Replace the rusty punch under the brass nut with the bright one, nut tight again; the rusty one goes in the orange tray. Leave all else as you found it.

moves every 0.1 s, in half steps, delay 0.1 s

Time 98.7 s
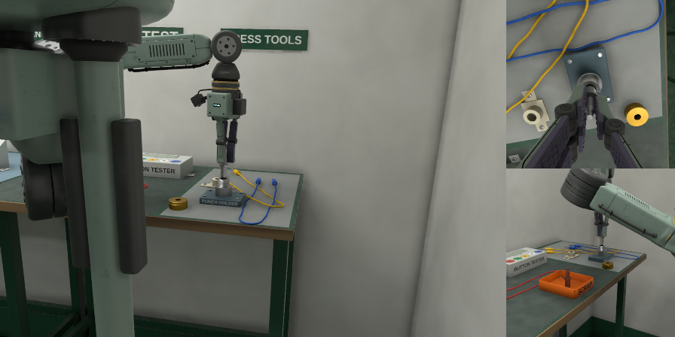C513 R483544475500600500462500407009e395496462

R500510500
R500512500
R500512500
R500512500
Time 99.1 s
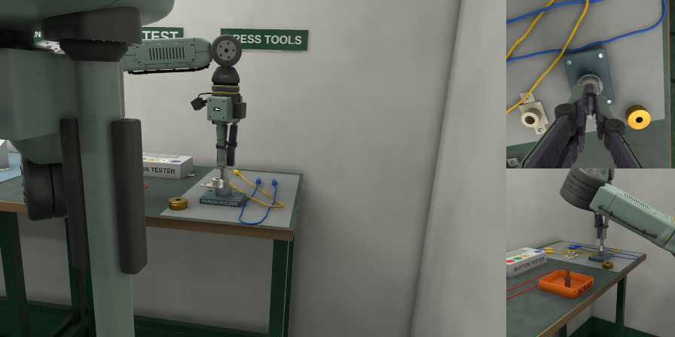C513 R483547475500600500462500407009e395497462

R500510500
R500510500
R500512500
R500512500
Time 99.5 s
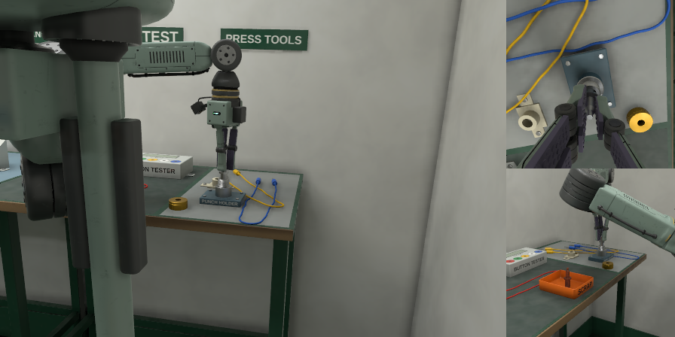C513 R483549475500600500462500407009e395498462

R500510500
R500510500
R500512500500500500521
hold
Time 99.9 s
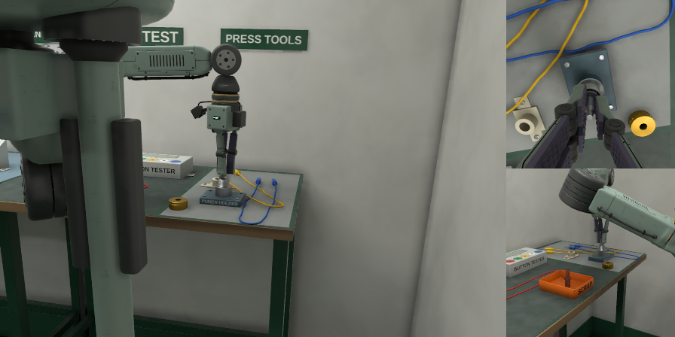C513 R483551475500600500462500407009e394499463

hold
hold
hold
hold
